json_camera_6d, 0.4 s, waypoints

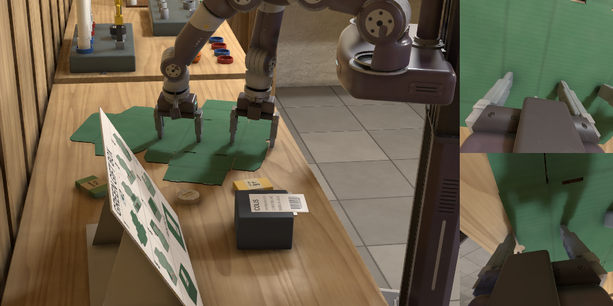R 60 -36 1884, -8 88 48, -99 -14 10, 94. L -133 -49 1902, 2 78 63, 99 9 -14, 94. Base. Camera 1568, 2 -91 -42
{"right": {"position": [0.060, -0.036, 1.884], "rotation": [-0.154, 0.461, -0.874, -0.985, -0.140, 0.100], "gripper": 0.094}, "left": {"position": [-0.133, -0.049, 1.902], "rotation": [0.165, -0.625, 0.763, 0.986, 0.087, -0.141], "gripper": 0.094}, "base": [0.000, 0.000, 0.000]}

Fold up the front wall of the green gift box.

{"right": {"position": [0.044, -0.037, 1.885], "rotation": [-0.155, 0.463, -0.873, -0.985, -0.140, 0.100], "gripper": 0.094}, "left": {"position": [-0.128, -0.038, 1.906], "rotation": [0.164, -0.627, 0.762, 0.986, 0.087, -0.141], "gripper": 0.094}, "base": [0.000, 0.000, 0.000]}
